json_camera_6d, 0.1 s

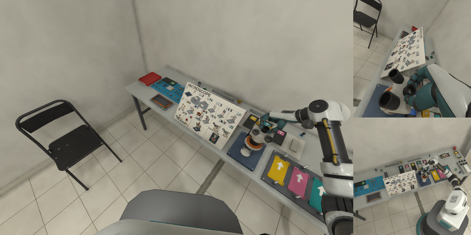R 443 54 633, -11 69 72, -56 -64 52, 21, tips 16 29 125, 24 65 125, 6 65 125, -10 43 56, -22 42 51. Base. Camera 783, 0 -65 -76
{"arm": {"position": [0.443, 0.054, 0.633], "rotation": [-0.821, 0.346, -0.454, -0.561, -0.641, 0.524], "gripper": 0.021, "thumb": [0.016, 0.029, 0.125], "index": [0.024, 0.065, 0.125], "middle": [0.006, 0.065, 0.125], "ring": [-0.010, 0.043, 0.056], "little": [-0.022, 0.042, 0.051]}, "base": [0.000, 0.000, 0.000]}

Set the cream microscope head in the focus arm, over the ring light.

{"arm": {"position": [0.443, 0.056, 0.635], "rotation": [-0.821, 0.345, -0.455, -0.561, -0.641, 0.525], "gripper": 0.006, "thumb": [0.020, 0.062, 0.111], "index": [0.021, 0.047, 0.118], "middle": [0.006, 0.049, 0.117], "ring": [-0.010, 0.043, 0.056], "little": [-0.022, 0.042, 0.051]}, "base": [0.000, 0.000, 0.000]}
